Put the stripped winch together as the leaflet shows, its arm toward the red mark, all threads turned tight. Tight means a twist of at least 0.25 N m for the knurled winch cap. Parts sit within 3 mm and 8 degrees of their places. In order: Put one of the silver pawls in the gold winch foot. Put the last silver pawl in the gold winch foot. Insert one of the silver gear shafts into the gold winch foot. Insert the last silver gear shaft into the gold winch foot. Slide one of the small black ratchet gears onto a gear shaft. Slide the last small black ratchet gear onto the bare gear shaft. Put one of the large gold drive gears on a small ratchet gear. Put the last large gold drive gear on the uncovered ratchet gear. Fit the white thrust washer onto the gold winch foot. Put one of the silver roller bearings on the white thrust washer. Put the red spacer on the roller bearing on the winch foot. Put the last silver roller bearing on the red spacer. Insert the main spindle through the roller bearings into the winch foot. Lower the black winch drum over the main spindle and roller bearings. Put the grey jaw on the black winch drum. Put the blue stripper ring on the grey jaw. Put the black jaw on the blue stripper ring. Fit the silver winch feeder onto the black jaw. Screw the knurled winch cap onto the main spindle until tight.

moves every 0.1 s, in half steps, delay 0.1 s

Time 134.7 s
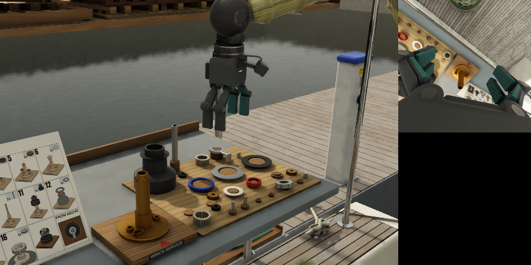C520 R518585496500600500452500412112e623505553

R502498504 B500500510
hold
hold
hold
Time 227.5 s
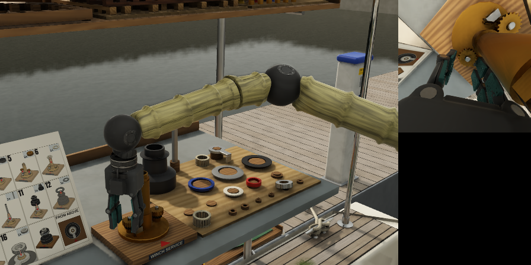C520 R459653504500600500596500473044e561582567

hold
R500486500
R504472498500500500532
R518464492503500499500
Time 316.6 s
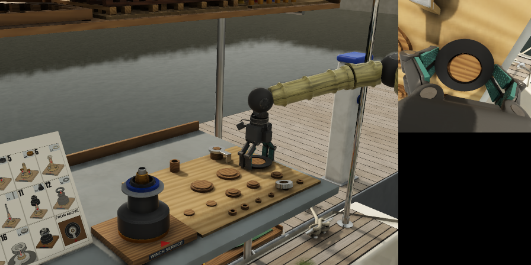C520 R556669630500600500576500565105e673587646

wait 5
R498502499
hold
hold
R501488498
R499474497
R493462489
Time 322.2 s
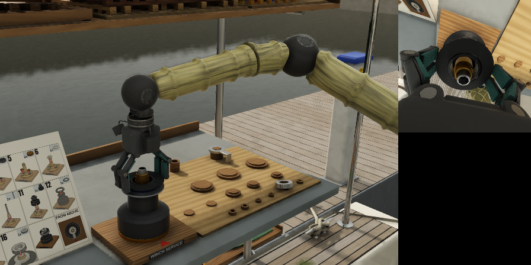C520 R468632516500600500576500565105e573562574

hold
R501500498500500500500
hold
hold
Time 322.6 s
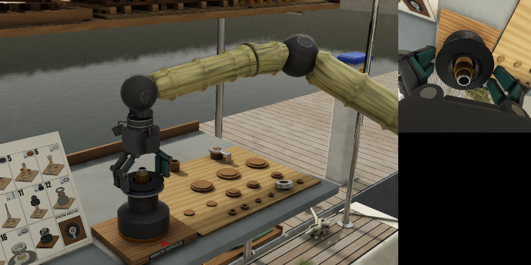C520 R468632516501600500576500565112e572562574

R500500500
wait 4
R500484500
R500464500
R502434504
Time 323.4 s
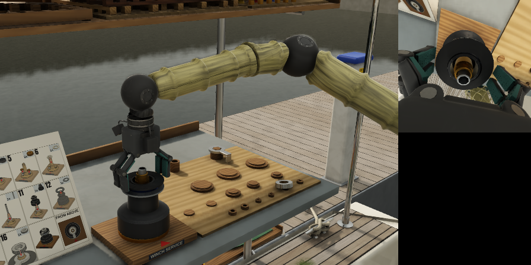C520 R468631516501600500576500565112e573562574

R506414510e515470497
R512418530
R523444553500500500464
R533478582
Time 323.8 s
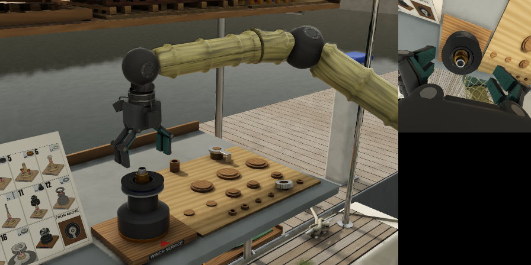C520 R470616519500600500576500565112e576556574

R542508603e551502580
R547530618e556514590
R549538623e561516591
R551540622500502500500e564518586
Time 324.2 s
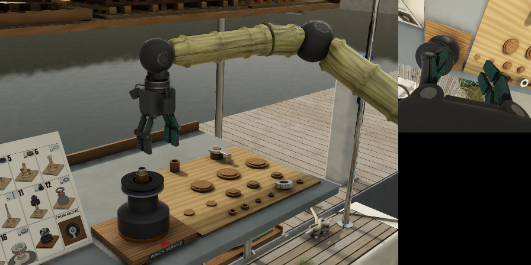C520 R478616540500600500576500565076e587555590

R552538621e564520581
R551540622e566524578
R550540624e565524570
R551540622e566528566
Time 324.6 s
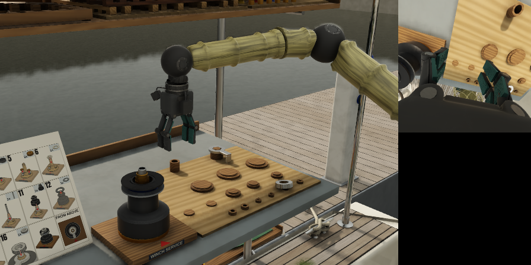C520 R489624567500600500576501565076e602559608

R550538621e566530562
R550538621501502498500e565530556
R550540621e565530552
R550538621e564532549
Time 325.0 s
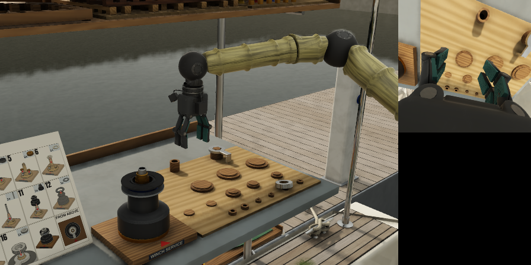C520 R500633593500600500576500564076e617566622

R551538622e564532544
R551540622e562532541
R549540619e558532536
R546538612502502501500e552530530
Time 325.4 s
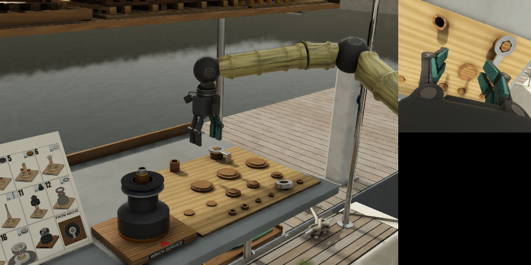C520 R511642620500600500577500564076e630573632

R543534601e545530526
R532530576
R522528550
R509526524
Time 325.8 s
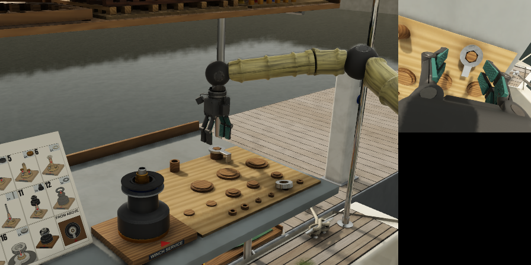C520 R521650642499600500577501564076e640579638

R503520506
R498510499
hold
hold
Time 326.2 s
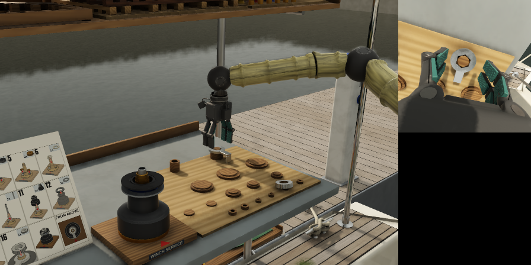C520 R522655645500600500577500564076e641581639

hold
R499498497
hold
R499498497
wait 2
R499510497500498500500
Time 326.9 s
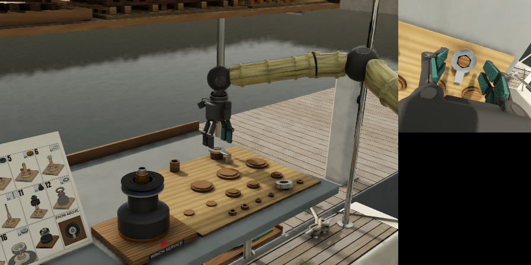C520 R522654645500600500577500564076e641581639

R498522499
R498526499
R500522500
R503512499
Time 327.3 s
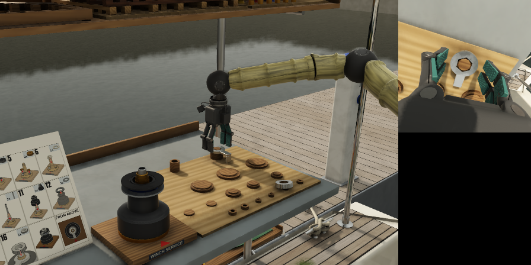C520 R521659645500600500577500564076e640582639

hold
hold
R499500497500500500472
hold
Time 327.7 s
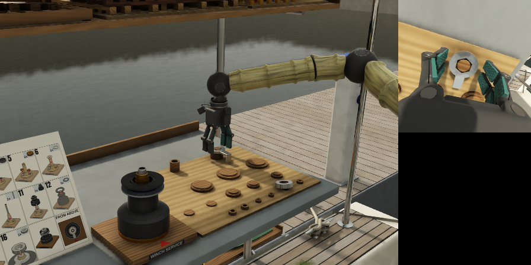C520 R522660645500600500577500564076e640582639

hold
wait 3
R500498500500500500492
hold
hold
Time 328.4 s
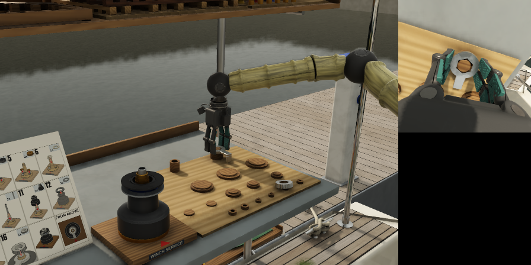C520 R522660645500600500577500564055e640583639

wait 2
R501486498
R499472497
R498462492e499492497
R494458483e496488495
